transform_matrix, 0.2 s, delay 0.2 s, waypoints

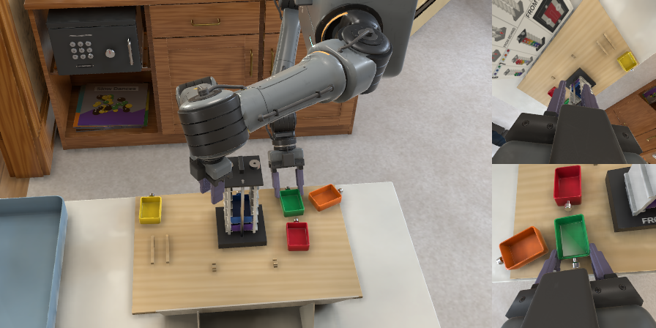R 91 -30 28, -4 64 -76, 100 7 0, 57. L 318 195 299, 0 0 -100, 55 -83 0, 32. Base. Camera 352 1223 1449, -8 -69 -72, -100 9 1
right matrix: -0.057 0.997 -0.045 0.091 0.762 0.072 0.643 -0.030 0.645 0.002 -0.764 0.028; gripper: 0.057
left matrix: 0.833 0.553 0.003 0.318 0.553 -0.833 0.001 0.195 0.003 0.001 -1.000 0.299; gripper: 0.032
base: 0.000 0.000 0.000

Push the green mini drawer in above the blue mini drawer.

right matrix: -0.028 0.999 -0.038 0.133 0.635 0.047 0.771 -0.053 0.772 -0.003 -0.635 0.087; gripper: 0.047
left matrix: 0.832 0.555 0.006 0.318 0.555 -0.832 0.003 0.194 0.006 0.001 -1.000 0.299
